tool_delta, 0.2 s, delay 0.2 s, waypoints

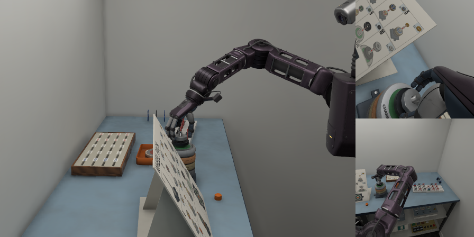R 19 427 1361, 0 100 0, -88 0 -47, 48, tips 12 9 105, 20 69 105, 5 70 105, -8 34 55, -18 33 50. Base. Camera 1492, 0 26 96, 100 -2 0

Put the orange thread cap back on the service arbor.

R514497457500500500496t501505500i500497500m500497500l500500501 B500501500
